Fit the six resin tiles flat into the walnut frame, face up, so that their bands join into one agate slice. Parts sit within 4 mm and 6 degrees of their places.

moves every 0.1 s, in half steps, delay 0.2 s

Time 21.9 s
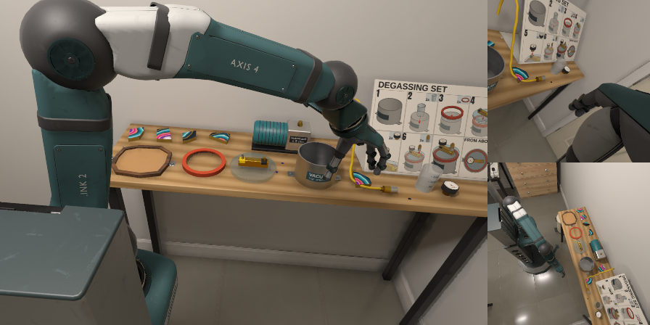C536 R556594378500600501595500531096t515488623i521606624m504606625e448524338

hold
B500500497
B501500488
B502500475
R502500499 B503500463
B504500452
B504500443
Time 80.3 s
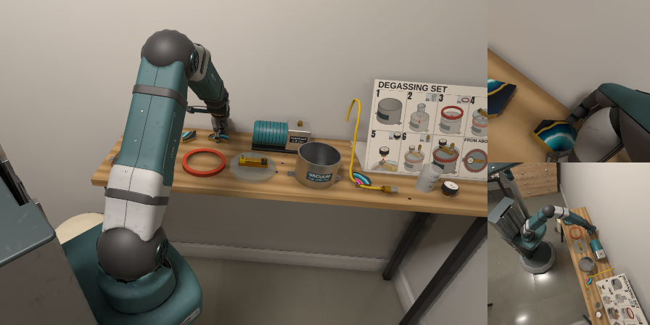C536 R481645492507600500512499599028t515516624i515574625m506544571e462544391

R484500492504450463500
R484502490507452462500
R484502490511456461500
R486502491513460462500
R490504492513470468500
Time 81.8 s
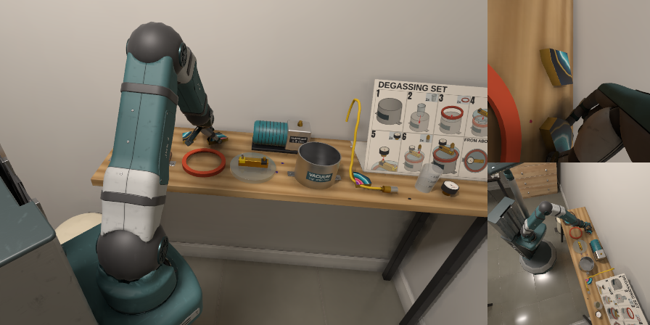C536 R477646490551580530450500587028t515516624i515575626m506544571e458540388

R500494500t499489500i500512499m500500501
R500488500t500481500i500521500m500500502
R500482500499502502500t500485500m500500503
R500480500498504506500
R502480501494512513500
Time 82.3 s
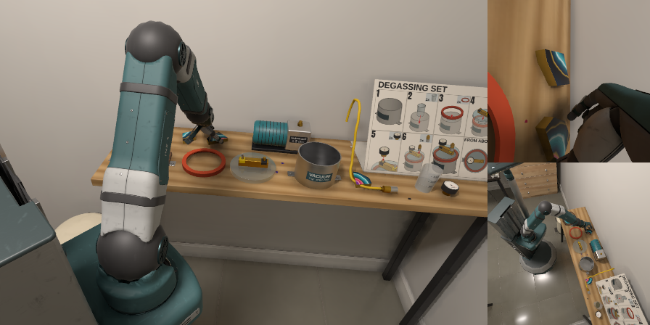C536 R477643490551581529451500587058t515497624i515596626m506543573e458539386

R504484501488520521500
R505488504486532533500
R507494504486542542500
R509498503488550542500
R509498503491552544500
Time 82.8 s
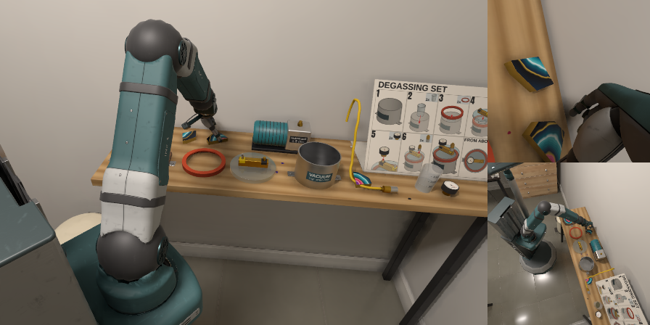C536 R477640490534593510473499596059t515496624i515597625m506543574e459539386

R508498503498554542500
R506498500503556541500
R508498496507556541500
R510500497510556539500
R510500495516556539500
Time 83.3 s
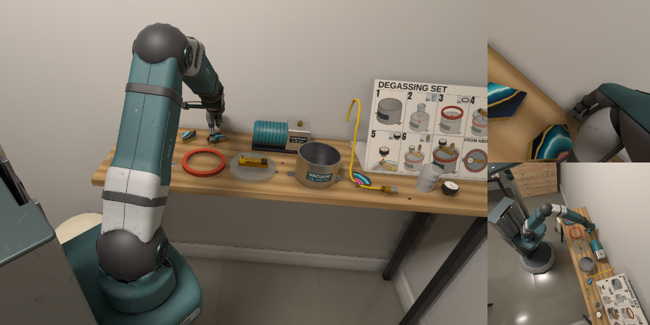C536 R478640490496600501525500597059t515496624i515597625m506543574e461540387

R508502494521554537500
R506502494526552536500
R505502491529548538500
R505504491533542534500
R504508493532534530500
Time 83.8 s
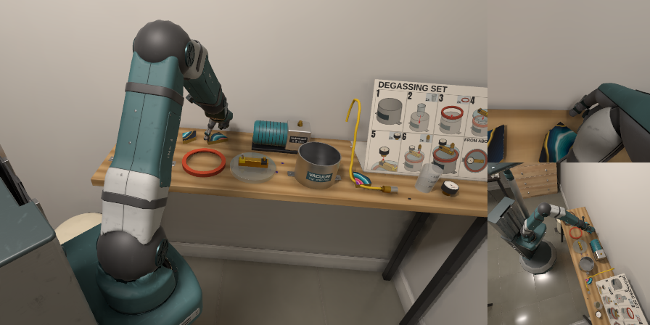C536 R478640489467588535572499570059t515496624i515597625m506543574e462538384

R504514495526524522500
R501518496516514514500
R501518498508506507500
R500518500
R500518500
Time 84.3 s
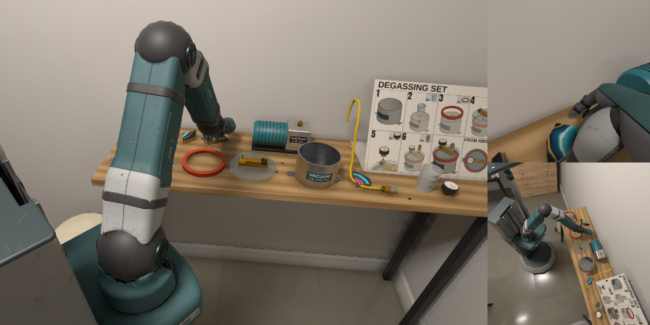C536 R479643489462575555582500557059t515496624i515597625m506543574e463540386

R500512500500500500500
hold
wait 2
Rt500512500i500489500
hold
Rt500511500i500490500
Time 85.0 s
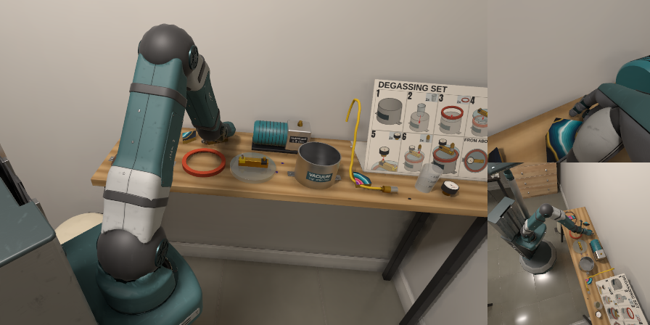C536 R479646489462574555582500557059t515496624i515596626m506543574e463541387

Rt500501500i501500500
Ri500499500m500500499
Rt500502500i500498500m500500498
R500500500499498497500m500500497
R500500500493494496500
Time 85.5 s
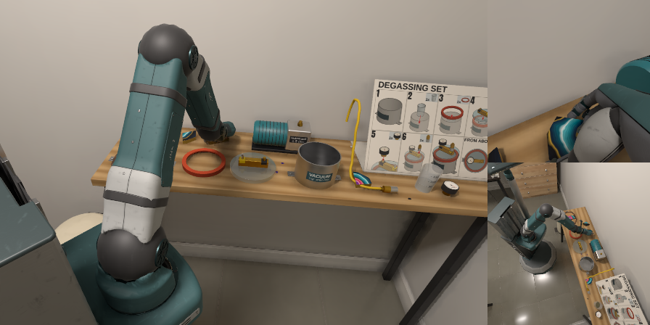C536 R479646489462574555582500557045t515505624i515587626m506544573e463541387

R499498502485488489500
R499496504477480481500
R498496506472472476500i501497500
R498496506472466471500
R498496506474464472500
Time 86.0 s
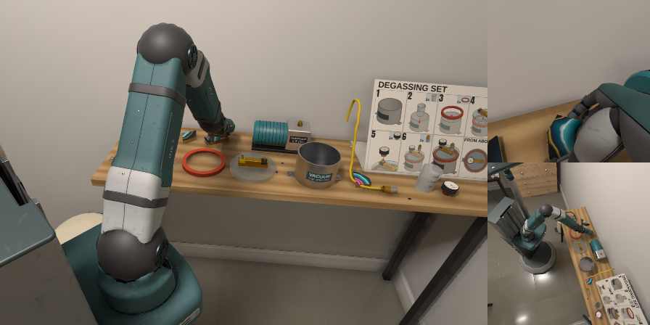C536 R478646489466587536573500569044t515506624i515587625m506544571e463540387

R496496505477464473500
R497498503484468478500
R499498502491478484500
R499500502494488492500
hold
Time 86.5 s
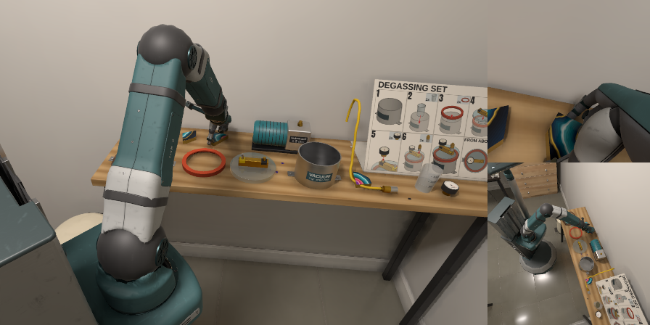C536 R478645489480597511549500587044t515506624i516587625m506543571e462541388

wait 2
Rt501507500i500495500m500500499
R500498500t501511500i500490500m500500497
R501494498t501513500i500489500
R501490498t500513500i500487500m500500497
R496486499m500500497
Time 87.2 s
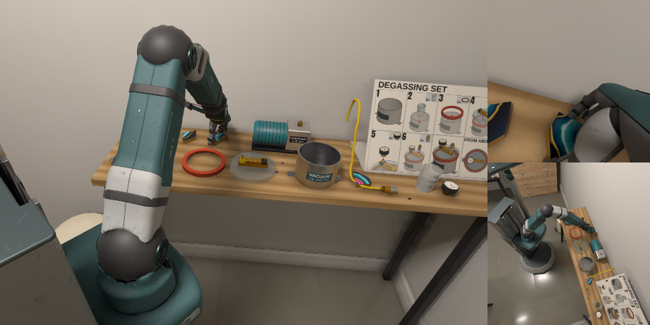C536 R478645490481598510548500588043t515507624i515586625m506544569e462541388

R491482497500498500500m500500497
R474476491500496500500m500500497
R451472483500492500500
R427472473500488500500
R409476463499484502500m500501499
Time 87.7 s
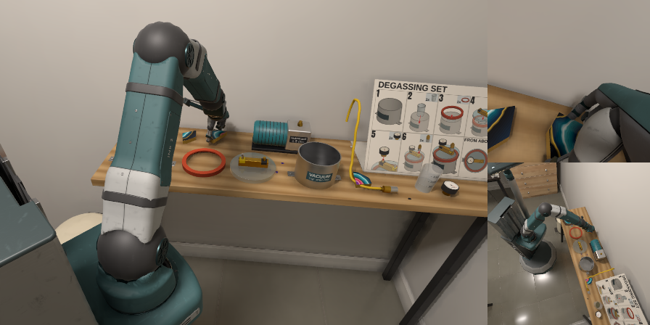C536 R474640488481598510546500589042t515507625i515586626m506544564e460538384

R398484452499484502500
R395492447499482502500
R395498441499482502500
R397502437499480502500
R397504435497480501500
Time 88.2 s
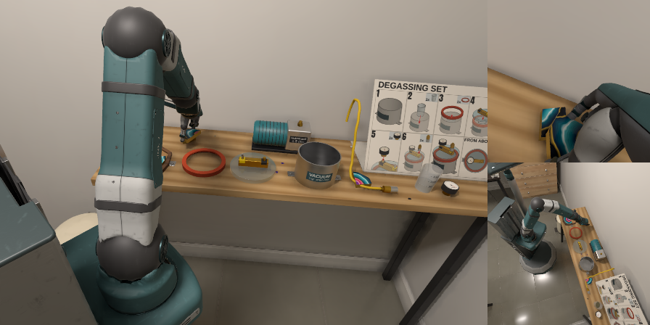C536 R449636476479598507532500595043t515507625i515586626m506545563e451531373

R398502433497480503500
R398502433497478503500
R398504433499478502500
R404506440499478502500
R416508448497480501500
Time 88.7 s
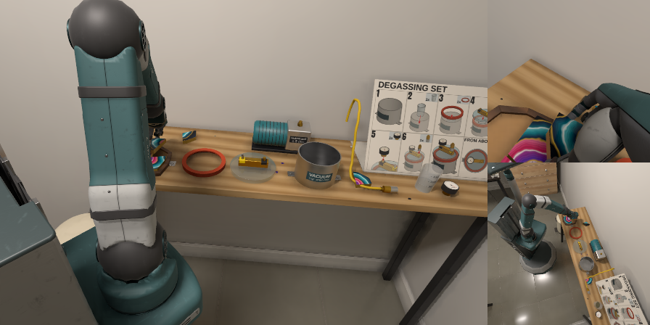C536 R423637458477597502513501599043t515507625i515586626m506545563e446527362

R437506462497486501500
R460504476499490502500
R479502488
hold
R494500498
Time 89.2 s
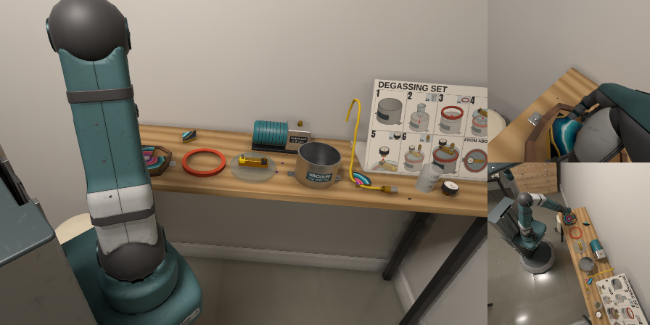C536 R408638448477597498499501600043t515507625i515586626m506545563e444527359

R496500499
hold
hold
R500504500502498501500
R499508502504498499500
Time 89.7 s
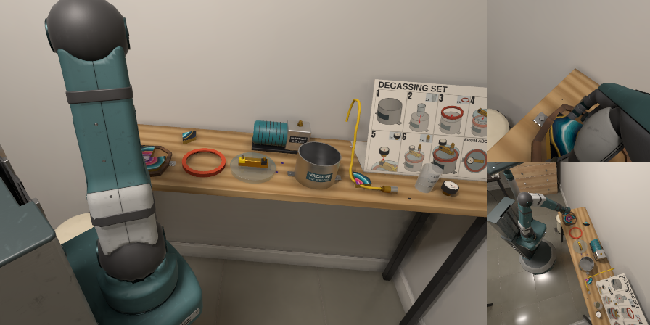C536 R407638447476597498499502600043t515507625i515586626m506545563e443527359

R499510502
R500510500
R500510500
R502508501
R503504499
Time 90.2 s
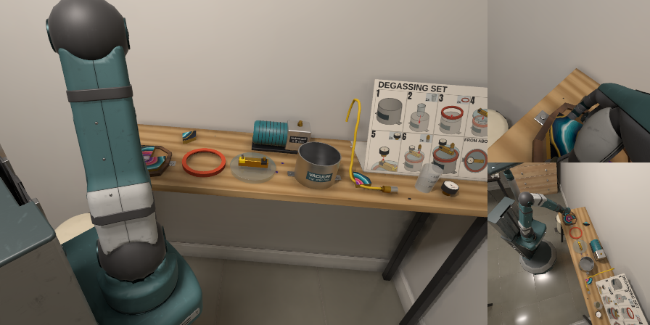C536 R406641448477597500498500600043t515507625i515586626m506545563e443527361

R505502498
R504502499
R502502501
R500504500
R500508500498500499500
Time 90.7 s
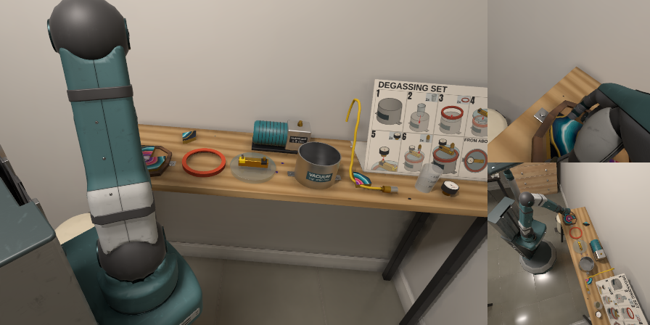C536 R407642448477597500498500600043t515507625i515586626m506545563e443527362

R501508498
R499506496498500499500
R498504493
R498504493
hold
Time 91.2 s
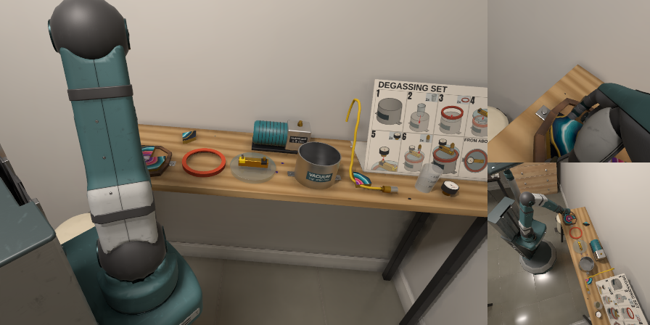C536 R407643447477597498498501600043t515508625i515586626m506545563e442528363

R501504496500500500500
R501504498
hold
R500500500
hold
hold
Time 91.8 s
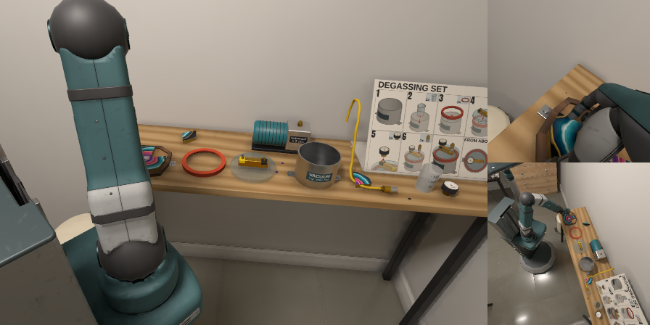C536 R407643447477597498498502600043t515508625i515586626m506545563e442528362

hold
Rt501510500i501489500
Rt500504500i500495500
Rt500499500i500501500
Rt500497500i500503500
Rt500496500i500505500
Rt500496500
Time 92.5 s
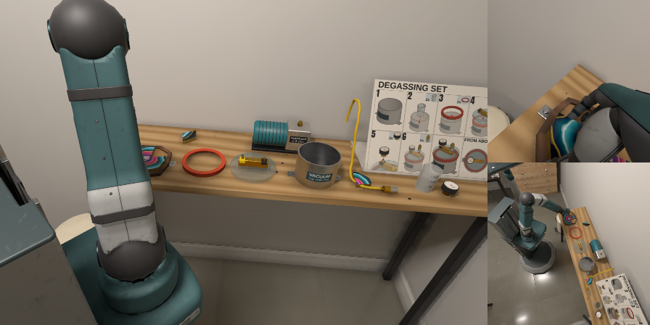C536 R407643447477597498498501600045t515506625i514588626m506545563e442528362

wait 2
Rt500499500m500500502
Rt500498500i500501500m500499506
Rm500498507
Ri501501500m500499507
Ri501501500m500500505
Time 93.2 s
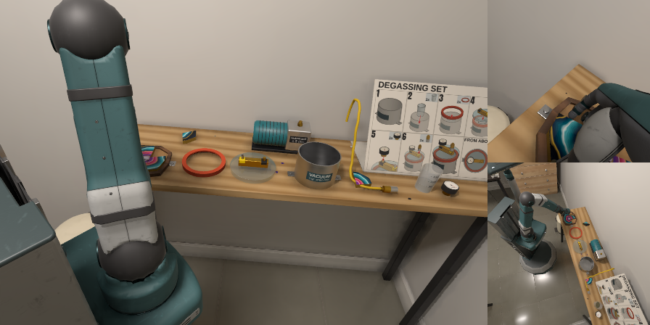C536 R407643447477597498498501600052t514501625i514592626m506544567e442528362

Rt501499500i501502500
R500496500m500501502
R503492499i500501500
R504484499500502500500m500500501
R508476503
